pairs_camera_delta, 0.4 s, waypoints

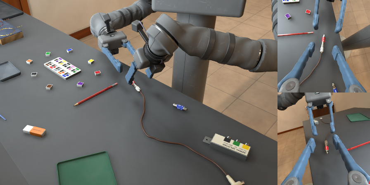R -33 -96 989, 46 65 -60, -89 29 -36, 56. L 3 -54 932, -26 34 90, 89 -29 36, 56. Camera 587, -1 -80 -61

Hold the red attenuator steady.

R: position x=+7 y=+37 z=+6 rotation rx=+6.3 ry=-1.5 rz=+3.0 grip=-28 | L: position x=-4 y=+24 z=+26 rotation rx=+0.0 ry=-0.1 rz=+0.0 grip=-27
